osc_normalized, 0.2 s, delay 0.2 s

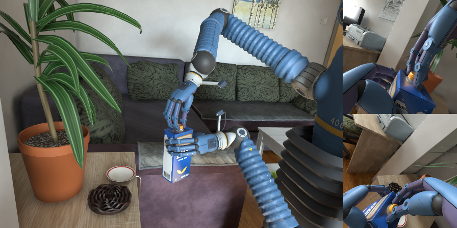R 636 -125 243, 0 -1 -100, 84 55 -1, 22, tips 14 26 145, 23 62 142, 5 64 142, -11 57 138. L 657 -122 178, 83 -49 -27, -54 -83 -14, 97, tips 13 36 134, 24 -76 144, 6 -77 145, -12 -79 139. Camera 844 658 558, -20 -92 -33, -98 18 9

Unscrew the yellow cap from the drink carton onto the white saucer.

[0.004, -0.006, -0.005, 0.005, 0.009, 0.365, 0.89, 0.000, 0.000, 0.000, 0.000, 0.000, 0.000, 0.000, 0.000, 0.000, 0.000, 0.000, 0.000, 0.000, -0.001, 0.000, 0.000, 0.000, 0.000, -0.42, 0.000, 0.000, 0.000, 0.000, 0.000, 0.000, 0.000, 0.000, 0.000, 0.000, 0.000, 0.000]
